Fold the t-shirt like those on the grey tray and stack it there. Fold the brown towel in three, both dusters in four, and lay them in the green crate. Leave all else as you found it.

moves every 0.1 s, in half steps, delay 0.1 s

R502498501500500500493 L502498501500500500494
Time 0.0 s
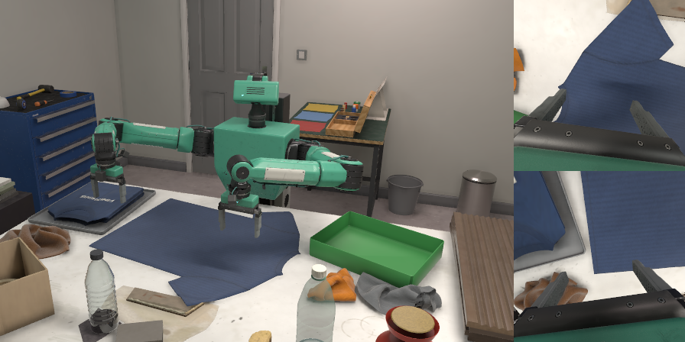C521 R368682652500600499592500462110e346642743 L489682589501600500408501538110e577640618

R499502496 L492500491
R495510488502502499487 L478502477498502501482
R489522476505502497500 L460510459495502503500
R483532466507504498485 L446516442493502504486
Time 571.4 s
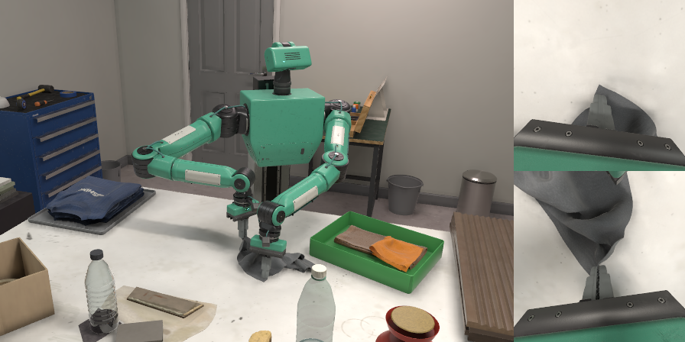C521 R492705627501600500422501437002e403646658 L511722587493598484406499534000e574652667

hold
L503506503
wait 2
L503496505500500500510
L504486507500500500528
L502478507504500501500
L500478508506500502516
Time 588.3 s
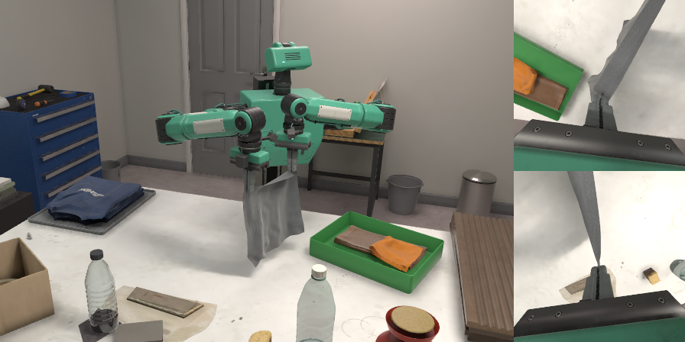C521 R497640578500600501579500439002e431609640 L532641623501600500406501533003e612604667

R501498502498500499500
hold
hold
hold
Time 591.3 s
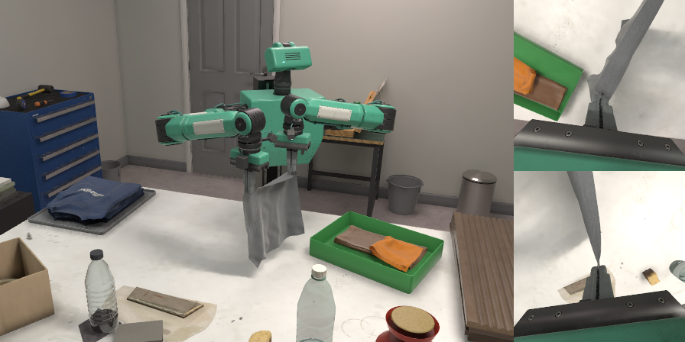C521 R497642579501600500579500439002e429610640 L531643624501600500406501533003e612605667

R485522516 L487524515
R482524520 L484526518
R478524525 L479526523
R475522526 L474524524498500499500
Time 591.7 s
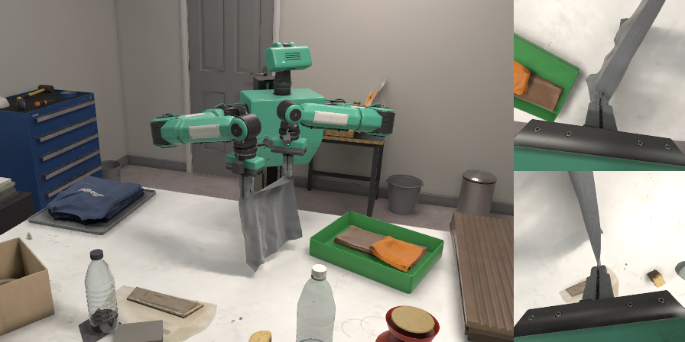C521 R493647582501600500579500439002e423614643 L527649627501600500406501533003e610608666

R470520529499500498500 L471522527
R468518530497500497500 L468520530499500498500
R466518531497500497500 L466518531497500497500
R464518531499500498500 L463518533
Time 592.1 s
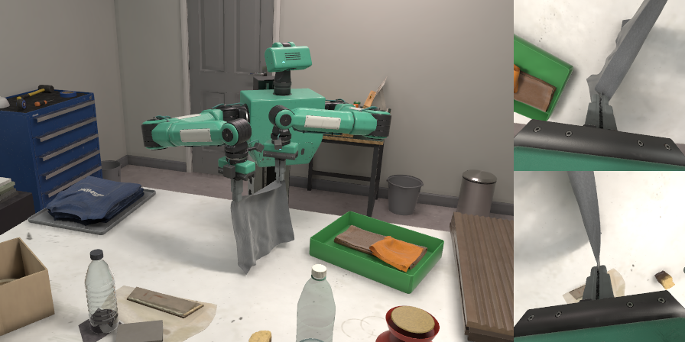C521 R486652588502600498579497439002e413617648 L520654633502600499406503533003e606609664

R464518531499500498500 L464520531499500498500
R466520529499500498500 L466522529
R468522530499500498500 L469522528499500498500
R469524528 L469524528
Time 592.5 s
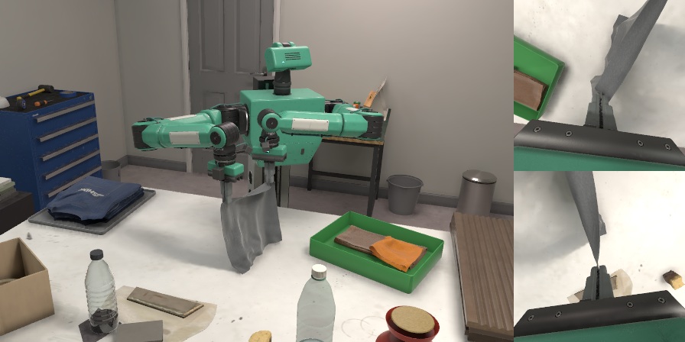C521 R478657594504600497579495439002e403620655 L512659639504600498406505533003e599611663

R469526528 L469528526
R471528527 L469528526
R471530527 L471530527
R471530527499500498500 L471530527498502499500
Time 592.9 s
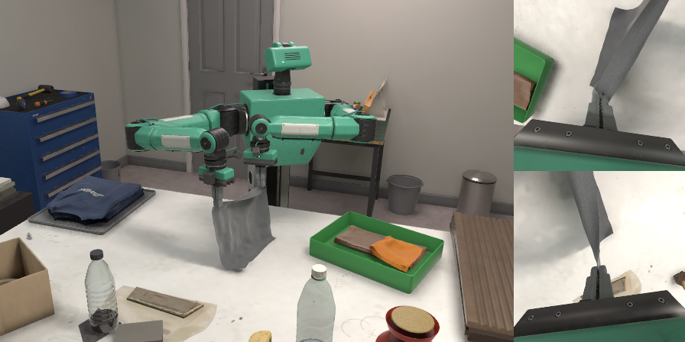C521 R471664600505600497579494439002e396623662 L505665644505600497406506533003e593614663

R471528527 L472530525
R471528527 L471530527
R471530527 L471532527
R471530527501500502500 L472530525501500502500
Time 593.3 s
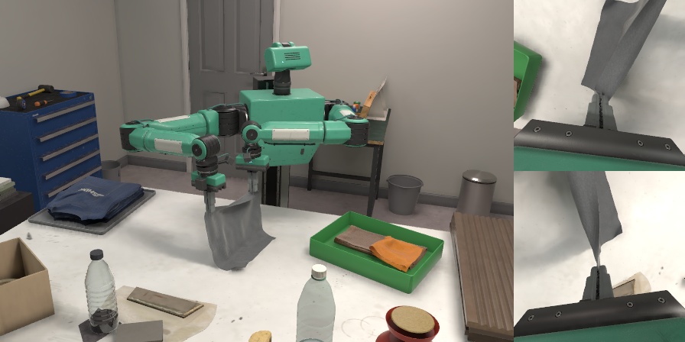C521 R464671605506600496579493439002e390626670 L498673650505600496406506534003e587617662

R471530527503500503500 L472530525
R472528525503500503500 L472530525501500502500
R472528525503500505500 L472530525503500503500
R474528524 L474528524
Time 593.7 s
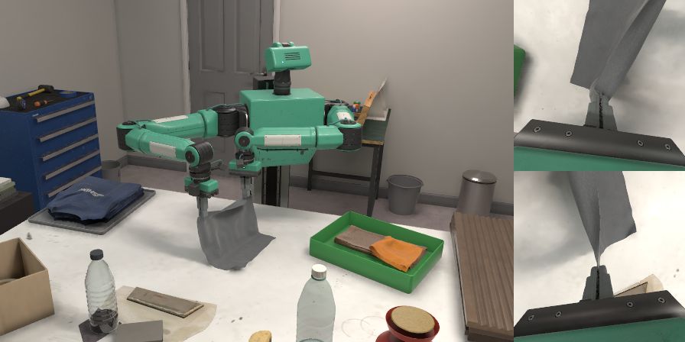C521 R457678610504600498579496439002e386627675 L491680655504600498406504533003e582622662

R479524523501500502500 L477524520501500502500
R479522521503500503500 L480522519
R483518516 L482520518501500502500
R485514514501500502500 L487516515501500502500
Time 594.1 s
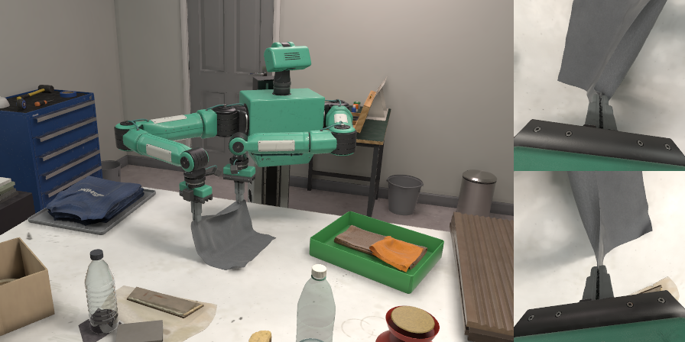C521 R452684615501600500579499439002e383628680 L486686659502600499406502534003e578625663

R490510514 L490512512
R493508508 L493508508499500502500
hold
hold
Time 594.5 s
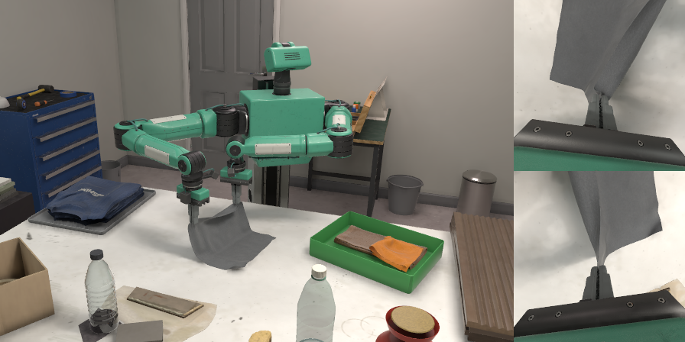C521 R449687616501600500579500439002e382628681 L484688661501600500406501533003e576627663

L501498502
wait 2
R501498504
hold
R503496503 L501498502500498500500
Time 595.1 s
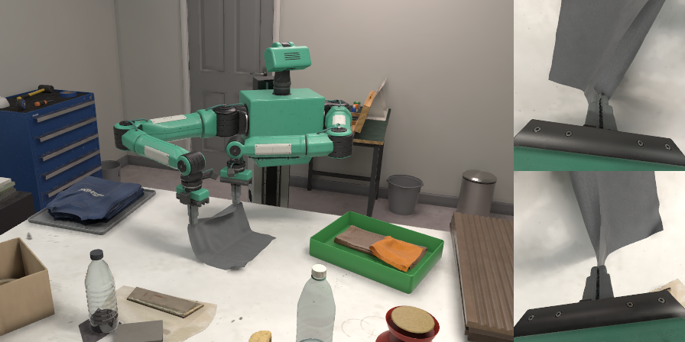C521 R449687616501600500579500439002e382628682 L484688661501600500406501533003e576627663

R508496500501498502500 L503498503502496501500
R515496498501496504500e513494477 L507500506501492502500
R524496497503494505500 L509502505501490502500
R531494495503492505500 L511502505501486502500
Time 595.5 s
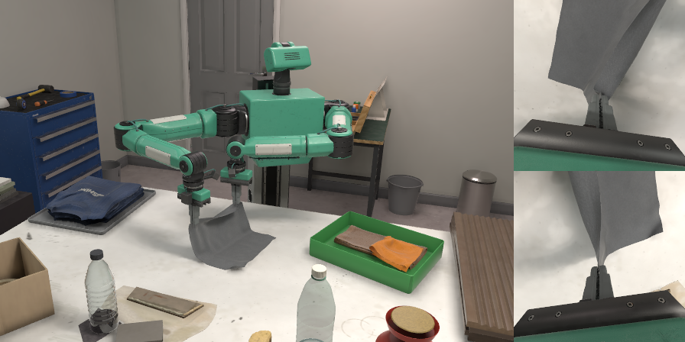C521 R451687616498600501580502440002e384628678 L484689661500600500404500529003e578628663

R533496493504492507500 L513504506503482505500
R535498494504492507500 L515506505503480505500
R536500492504490507500 L518510501503476505500
R534504489505490510500 L521512500505474506500
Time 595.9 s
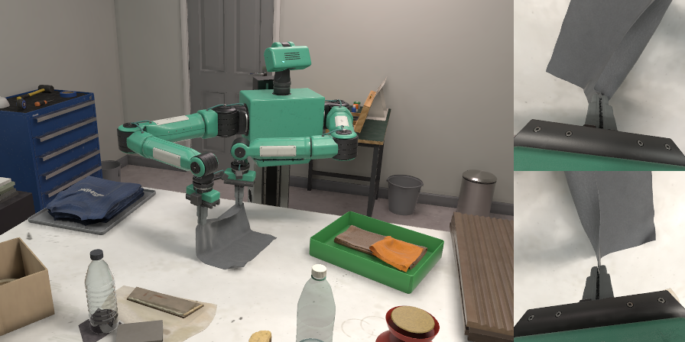C521 R459687614493600504584508446002e390628669 L487690662496600502401496515003e583630662

R534510489507492511500 L523516499507472506500
R536518490505494510500 L526518495507468506500
R534524491505492510500 L527522493505468504500
R532526491505492510500 L527522493505468504500
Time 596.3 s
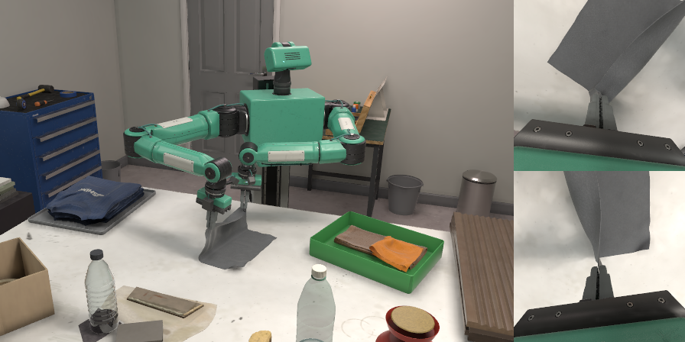C521 R466690611485599508586517451002e399630659 L492694660491600505401492492003e591634662

R530524490505494510500 L527522493507468504500
R530524490505498510500 L527522493507468504500
R528526490505500512500 L526524491505468504500
R526528491505500512500 L526524491505470504500
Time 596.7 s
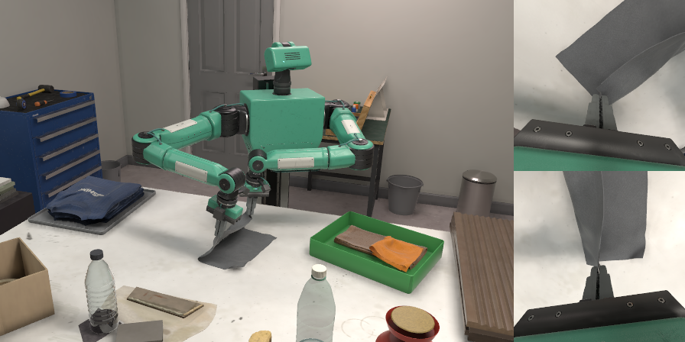C521 R473696608477597512586526455002e409632651 L498700658487599507406490468003e598639663

R528528492505498512500 L525524493508470502500
R528528490505498510500 L525526493508468502500
R526528489505500510500e551508469 L525528493508468502500
R526530491505500510500 L526526491506470502500
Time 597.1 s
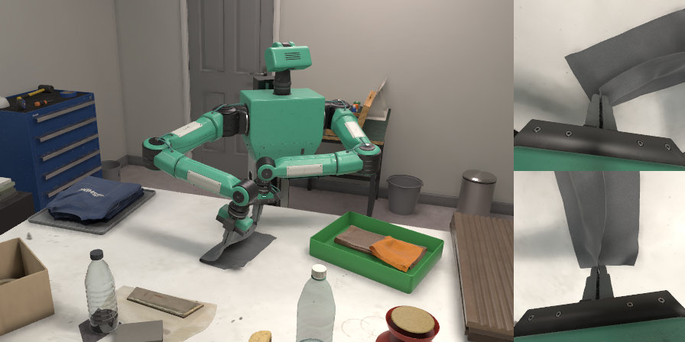C521 R479703606469594517583535457002e419635644 L503706656483598509417491446003e605644665

R526528491503500509500 L523526492506472500500
R523526492502500509500 L521526494506472500500
R521526492502500507500 L519524493506474500500
R521524494503500505500 L516522494506476500500
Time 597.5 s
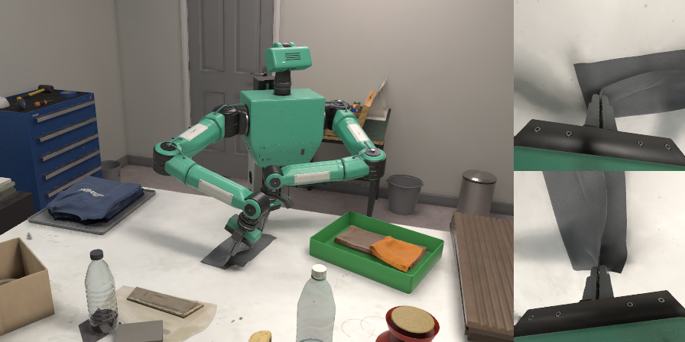C521 R484710603462591519581542458002e428638640 L508712654481598510430494428003e610648666

R518520495503500505500 L514520496504478499500
R514514496503500505500 L514516496502484501500
R511510497 L511510497502488501500
R507506498499500502500 L506506500502492501500
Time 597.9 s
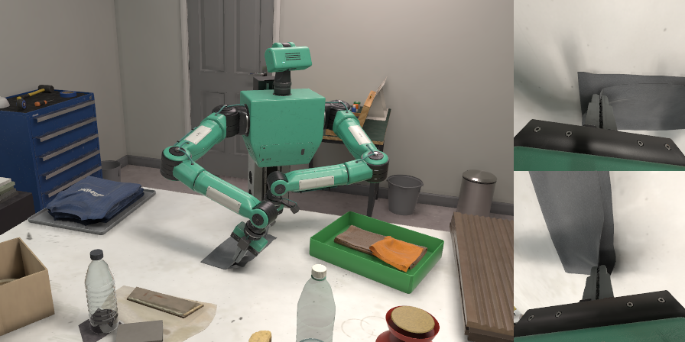C521 R487715601459589522579546459002e434640638 L511717652479597511442496419003e612651668

R504502501 L502502501
hold
hold
R499490502 L503484503
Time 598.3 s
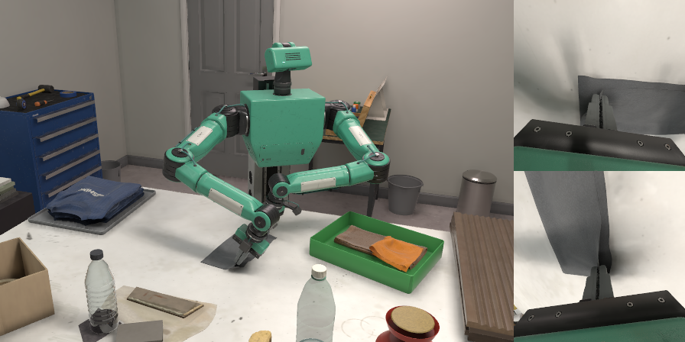C521 R488715601459589521579546459002e434641638 L511717652479597511444497418003e613651668

R499484504 L504472501
R503486505 L509476498
R505494504502500501500 L513486498
R506502500 L515502498
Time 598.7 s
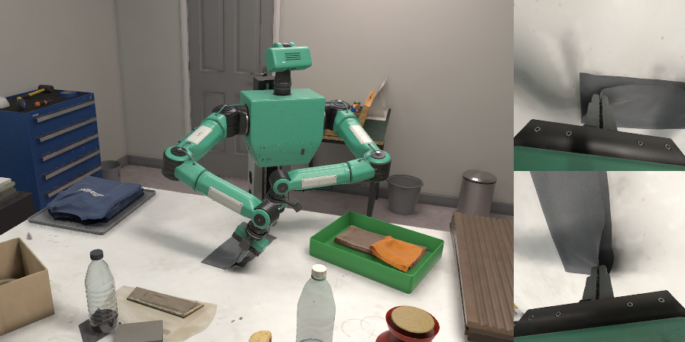C521 R488713601459588522579547459002e434640638 L513713652479597511444497418003e614649668

R506508500 L515516498501498498500
R504508501 L511522499498496493500
R501506502 L506522500495494488500
R501502502 L504514501495494490500
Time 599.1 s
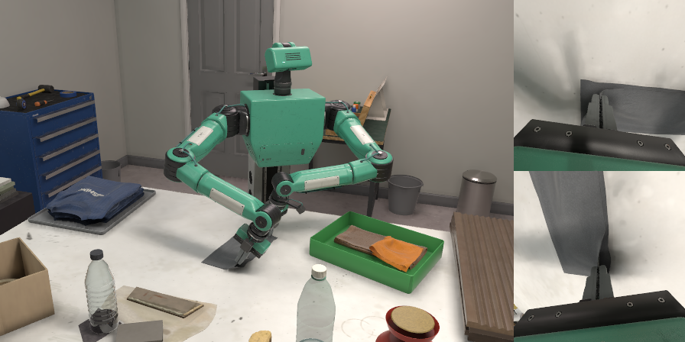C521 R489716601459588522579547460002e435641637 L515718651484598509446498416003e614650668

hold
hold
hold
hold
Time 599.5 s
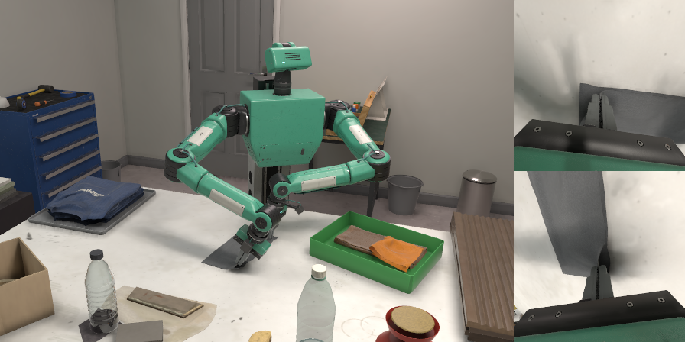C521 R489716601459588522579547460002e436641637 L515718651485599507447498415003e613649667

R502498501500500500508 L501498504499496496511
R504498501500500500518 L502498507498492493527
R506498502 L503500509499492496500
R506496500499500502504 L507500512501492498514
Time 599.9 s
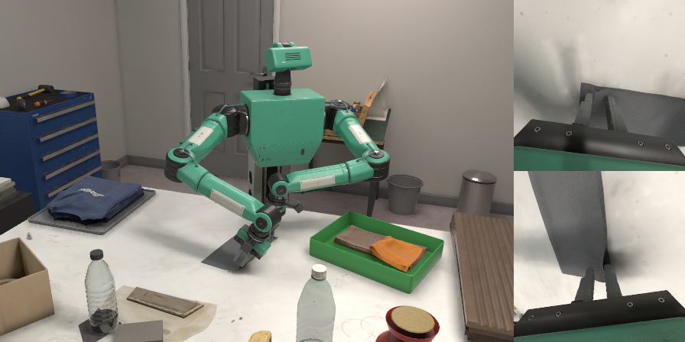C521 R489716601459588522579547460020e436641637 L515718651488599506450499414030e612649667

R506492500 L511496514501492498500
R506490500 L511490514500494500506
R509482498 L508478507501498502500
R511474497499500498503 L508470500504500507500
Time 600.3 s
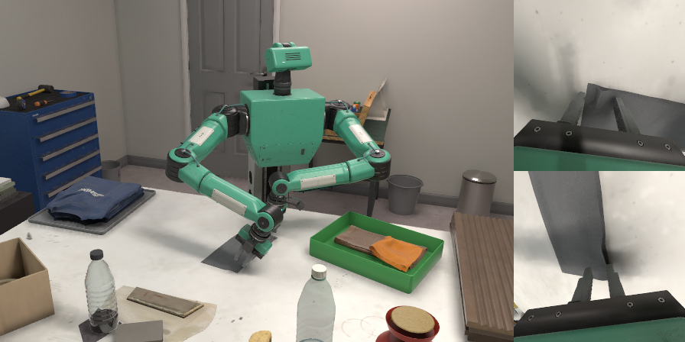C521 R491714600458588522578547460024e438640637 L517717654488599506454500411050e614648667

R506472500495508496500 L507474496
R499472504492516493500 L504482495501500504500
R494468507486520490500 L500484492503500505500
R491466510484524489504 L501484490503500505500
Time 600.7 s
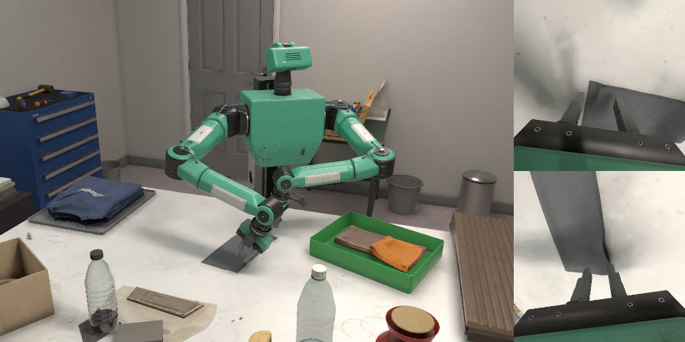C521 R491709600464591521577542451027e432638638 L518712652484598508454500411050e617647668

R490466512486524490500 L502484488501500504500
R490468512486524490500 L503484489503500505500
R490472514484526489500 L501486490503500505500
R487476517484524489504 L499488489501500504500
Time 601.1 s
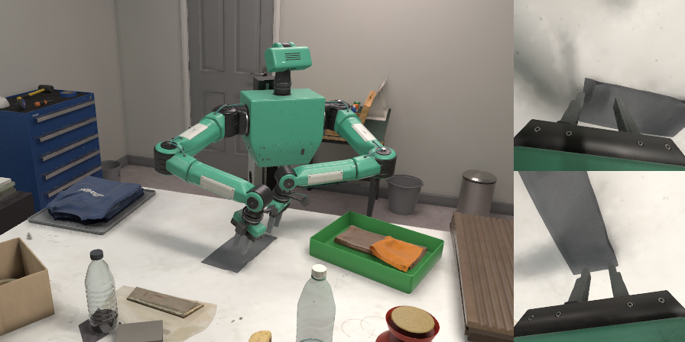C521 R489702602475596516569529433031e422635643 L518709649480597510454500411050e619647668

R486480519486524490500 L497488489501500504500
R487486517486524490500 L499490489503500505503
R486492519487526488500 L500492487503500505500
R484494520489528486504 L498492487503500505500
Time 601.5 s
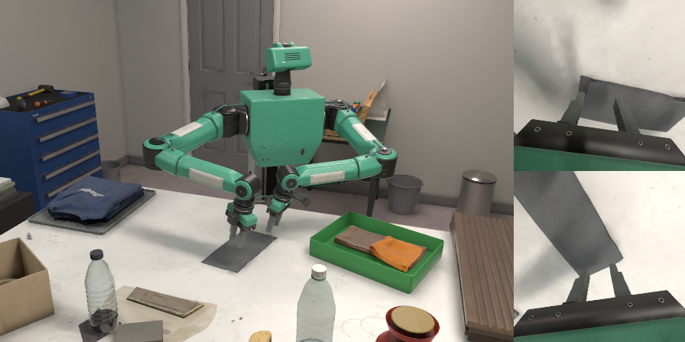C521 R485698605486599509557515419035e412634649 L518707646477597512454500411053e619647668

R480496525492528485500 L495492488
R476500530492528485500 L495492488501500504500
R473500536493528483500 L496494486503500505500
R471500539494528484504 L497496489503500505500
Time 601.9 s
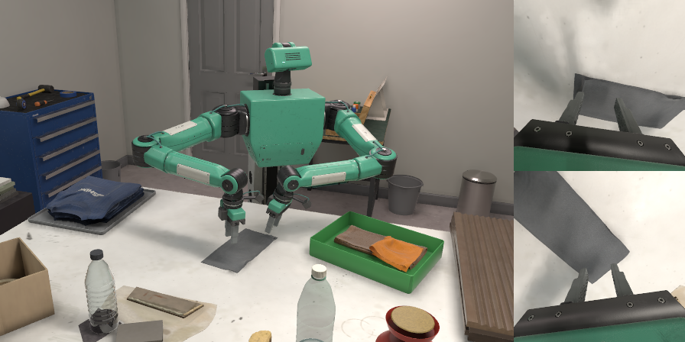C521 R480698611499600503539504408039e400635659 L516706643474596514454500411053e618647668

R471502541494530484500 L495496488503500505500
R472502544495530482500 L496496486503500505500
R472502544495530482500 L496498486501500504500
R476502545493528483504 L494500486501500504500
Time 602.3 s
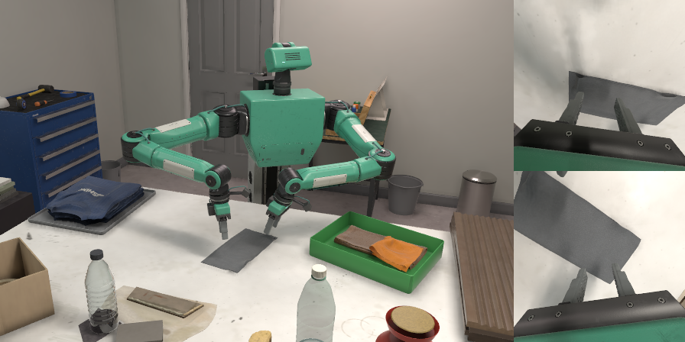C521 R474699620513599498517496402043e387634674 L515705639470594516454501411053e617649668

R483502543493528483500 L492500485501500504500
R489504538494528484500 L491500487501498504500
R495504530496528484500 L492502485501500504500
R502506528498526485503 L490504484503500505500
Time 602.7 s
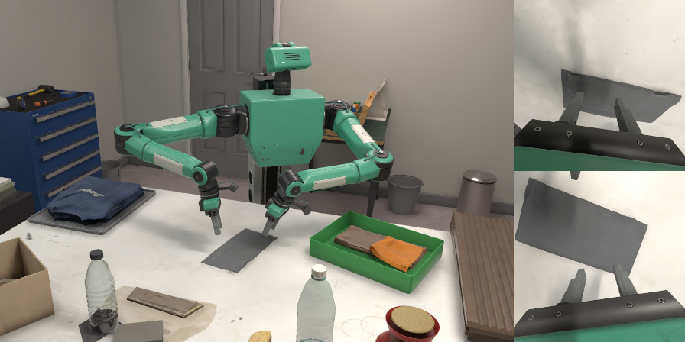C521 R470700629525596488491490401047e379632687 L513706635467593517454500411053e614650668

R505508526500522487500 L488506484
R507512527502518488500 L488506486501500502500
R507514525503518489500 L488506486501500504500
R507516525503520489500 L488508484501500504500
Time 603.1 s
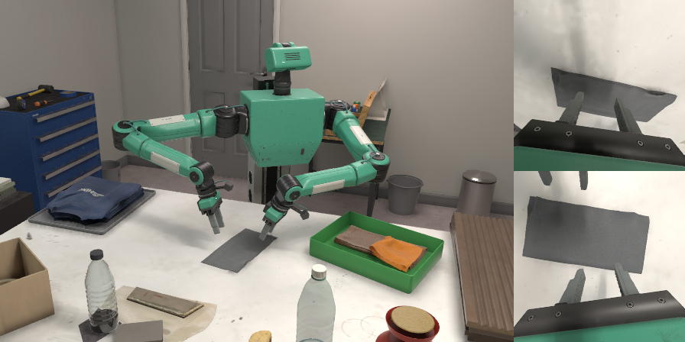C521 R471703634532594485477492403050e377631692 L510708632465592519454501411053e611652667

R508516523503518490500 L488508486501500504500
R506518523501516490503 L487508488501500504500
R506518521501516490500 L487508488501500502500
R507516519502514492500 L489508488501500502500
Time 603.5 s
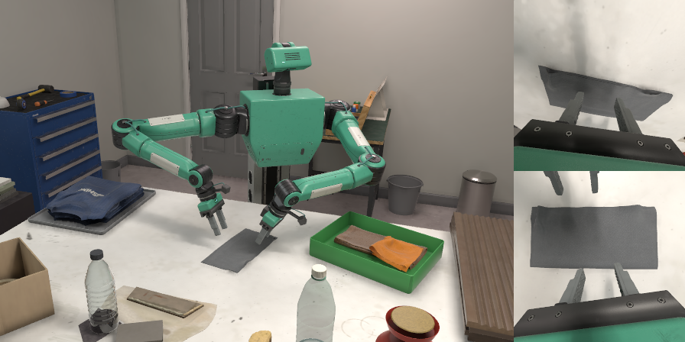C521 R472707638537591482463496407053e375631696 L507710628462590520454500411053e606654667

R506512516502510494500 L490506491501500502500
R506510514502508494500 L494506492
R505508510501508496500 L495504494499500502500
R504506507501506498500 L497502497
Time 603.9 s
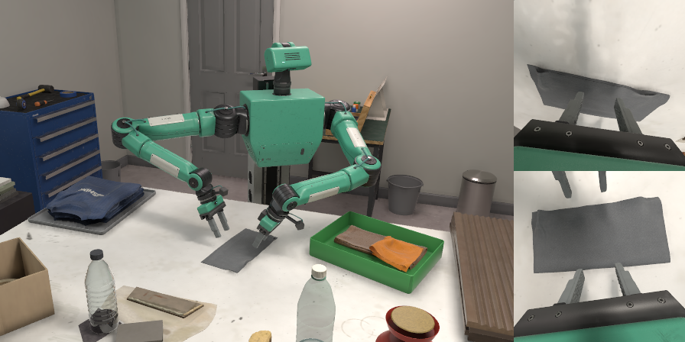C521 R473710641540589480456500410053e375631697 L505712626461590521454500411053e603655667

R503502505 L498500499
L499498502
hold
hold
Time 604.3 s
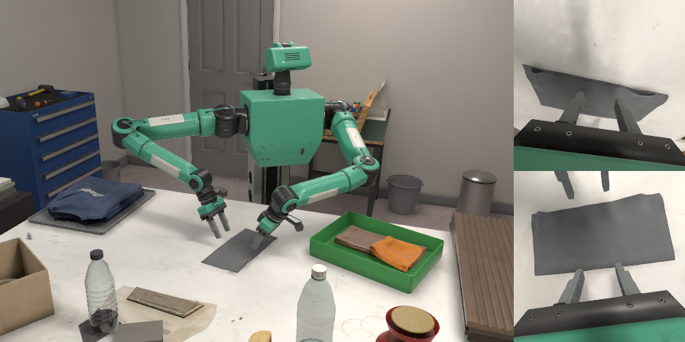C521 R473711642540589480454500411053e375631697 L504712625461590520454500411053e603655667

R508510500498502499505 L497510503500502500505
R514524496498504499509 L492522506500504500509
R516528494500504500500 L490528505
R514524496500504500500 L491524503500504500500
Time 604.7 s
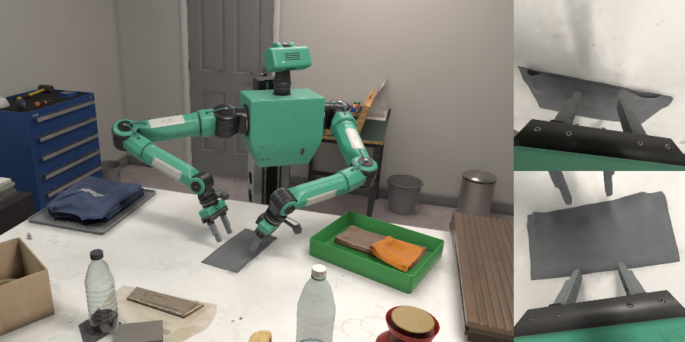C521 R476715640540589478452500412062e376633693 L503716626461590521452500412062e600657667

R511512499 L494512505
R504502501500502500500
hold
L501498502
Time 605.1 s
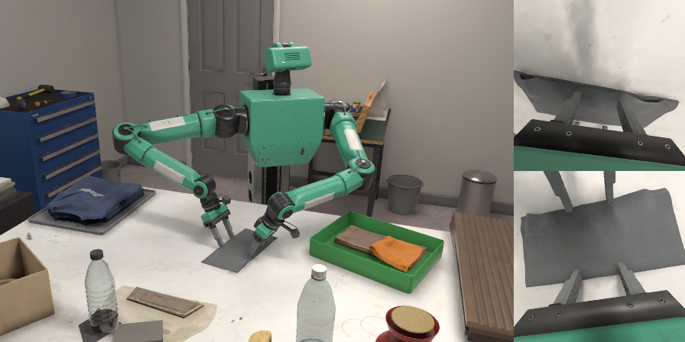C521 R477717640540589478451501413062e377635692 L502718626461590522451500413062e599658668

hold
R502500501 L499502502
R504504501 L499504504
R506506502 L498506506
R504504501 L496506505
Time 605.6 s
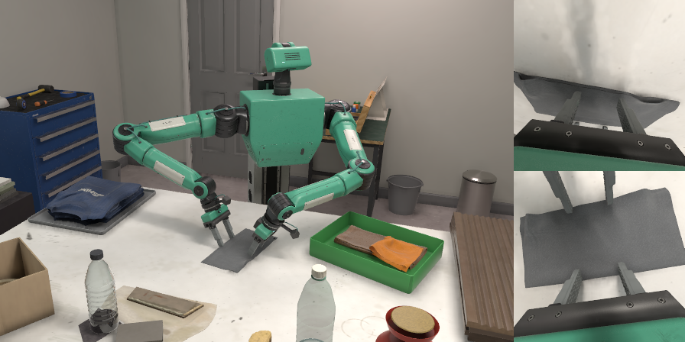C521 R477718640540589478451501413062e378635691 L501719626461590522451500413062e599659668

R504504501 L497506503
R504504501 L499506504
R504504499 L499506504
R504504501 L499506504
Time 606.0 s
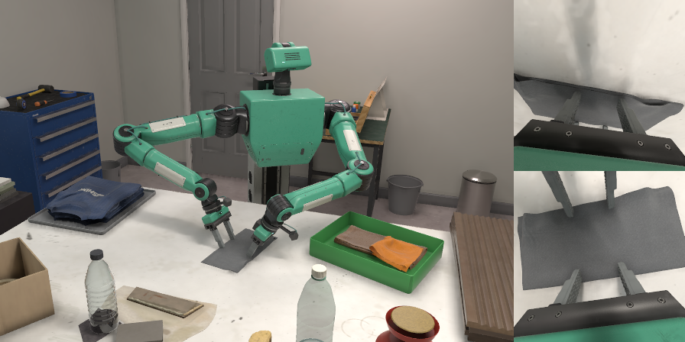C521 R478720640540589478451501413062e378636690 L501721627461590522451500413062e598660668

R504506501 L498506506
R504508501500500500493 L499506504500500500493
hold
hold
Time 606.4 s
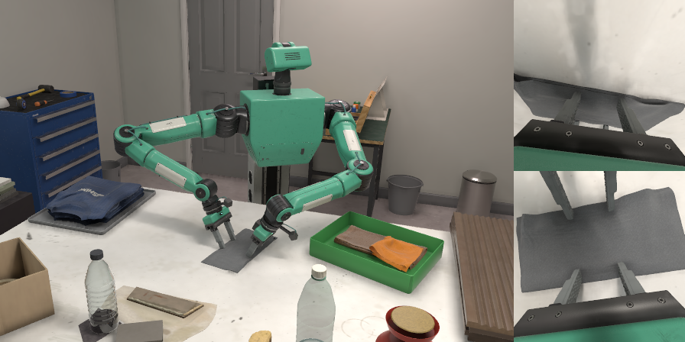C521 R478720639540589477451500413056e378636689 L500721627461590522451500413055e597660668

L499508502
R501506502502500501492 L499508502500500500492
L501506502
R501508502502500501493 L501506502500500500493
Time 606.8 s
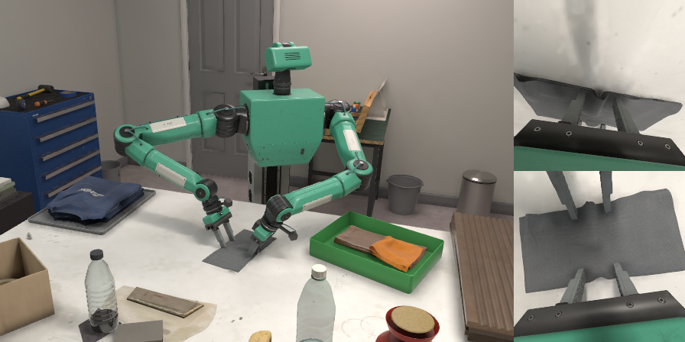C521 R478720639540589477451500413048e378636689 L500721627461589522451500413048e597660668

hold
R501506502500500500493 L501508502500500500493
hold
R501508502502500501493 L501506502501500498493
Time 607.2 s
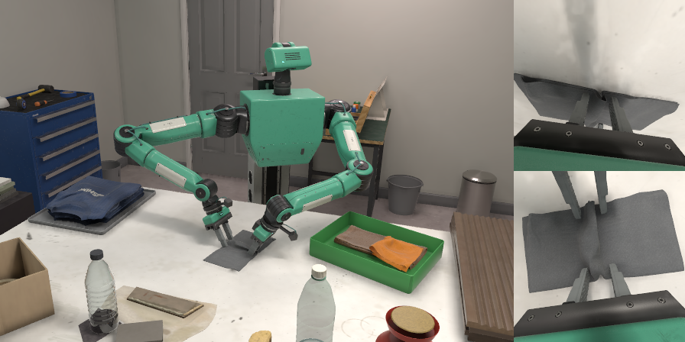C521 R478720639540589477451500413035e378636690 L500721627461589522451500413035e597660668

hold
R501508502502500501492 L501508502500500500492
hold
R499506502500500500493 L501506502500500500492
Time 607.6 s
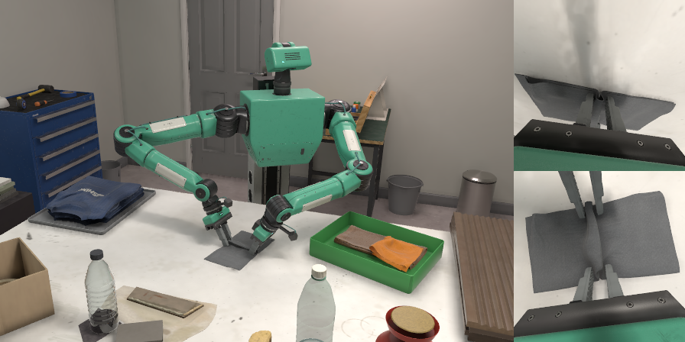C521 R478720639540589478451500413021e378636689 L500721627461589522451500413021e597660668

hold
R501508502501500502494 L501508502499500498494
hold
R501508502500500500495 L501506502500500500494
